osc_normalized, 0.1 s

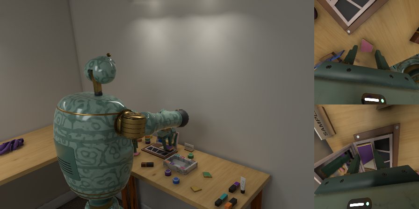R 527 -9 36, 6 -3 -100, -100 0 -6, 40. L 371 123 45, 0 0 -100, -77 -64 0, 52. Base. Camera -635 -1083 837, 68 67 -31, 68 -73 -7

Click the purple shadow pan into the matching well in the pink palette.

[0.012, 0.008, -0.013, 0.000, 0.000, 0.000, 0.46, 0.000, 0.000, 0.000, 0.000, 0.000, 0.000, 0.05, 0.000, 0.000, 0.000]
